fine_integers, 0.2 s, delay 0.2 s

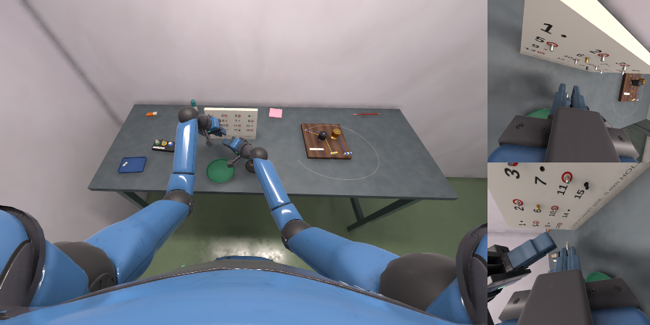R 659 103 90, 63 67 -40, 0 -51 -86, 4. L 691 123 123, 40 -43 -81, 0 -88 47, 14. Camera 101 0 759, 55 2 -83, 3 -100 0
65875,10283,8996,-20118,4068,-7152,366,69110,12269,12270,26031,1335,5505,1366

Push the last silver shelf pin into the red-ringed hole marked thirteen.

70219,16729,7313,-20993,3916,-7606,0,66271,21053,14037,26034,1377,5413,5366
